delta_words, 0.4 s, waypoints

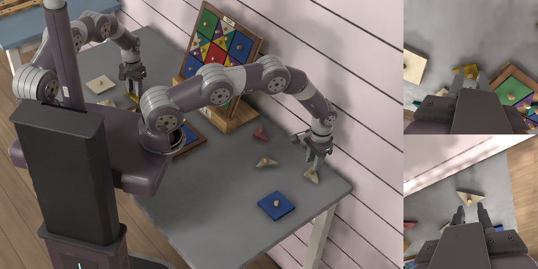R 391 1319 1239, 0 100 0, 43 0 -90, 32. L -253 1355 1657, 0 100 0, 87 0 -49, 32. Base. Camera 1389, 1 69 72, 100 -1 0

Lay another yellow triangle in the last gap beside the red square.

R right 0 L down 7 away 1 tipaway 0 open 1 B500500500
